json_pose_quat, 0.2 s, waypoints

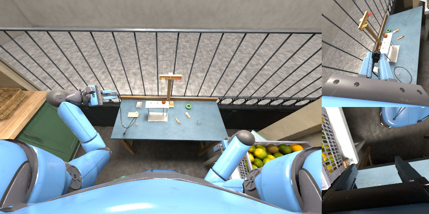R 294 -399 201, 0 0 -100, 0 100 0, 94. L 498 268 490, 55 -67 -50, -76 -15 -63, 19. Base. Head 1 55. Camera 103 2 941, 58 1 -82, 2 -100 0
{"right": {"position": [0.294, -0.399, 0.201], "rotation": [0.000, 0.000, -1.000, 0.001], "gripper": 0.094}, "left": {"position": [0.498, 0.268, 0.490], "rotation": [0.019, 0.572, -0.651, 0.498], "gripper": 0.019}, "base": [0.000, 0.000, 0.000], "head": [0.024, 0.955]}

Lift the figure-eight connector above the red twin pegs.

{"left": {"gripper": 0.000}}
